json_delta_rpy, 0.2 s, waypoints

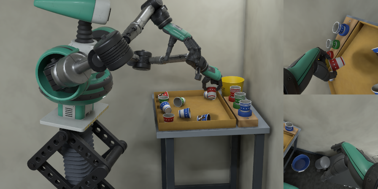R 431 -6 387, 0 0 -100, 100 0 0, 96, tips 15 -12 123, 21 106 124, 4 106 125, -13 107 122, -28 104 102. L 488 431 135, -17 48 -86, -97 -25 5, 26, tips 16 -18 124, 15 -74 126, 6 -44 66, -10 -42 59, -21 -40 54. Base. Camera 719 -1469 748, -28 91 -32, 96 28 -4

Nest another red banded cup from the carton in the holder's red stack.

{"right": {"position": {"x": -0.2, "y": 0.0, "z": 0.1}}, "left": {"position": {"x": 32.0, "y": 37.4, "z": 15.3}, "rotation": {"roll": 9.8, "pitch": 2.1, "yaw": 1.2}, "grip": 0.12, "thumb": {"thumb_x": 0.0, "thumb_y": -6.0, "thumb_z": 0.0}, "index": {"index_x": 0.0, "index_y": 6.0, "index_z": -1.0}, "middle": {"middle_x": 0.0, "middle_y": -0.2, "middle_z": -0.3}, "ring": {"ring_x": -0.1, "ring_y": -0.4, "ring_z": -0.4}, "little": {"little_x": 0.5, "little_y": 0.1, "little_z": -0.1}}, "base": {"forward": -0.1, "left": -0.2, "turn_left": 0.0}}
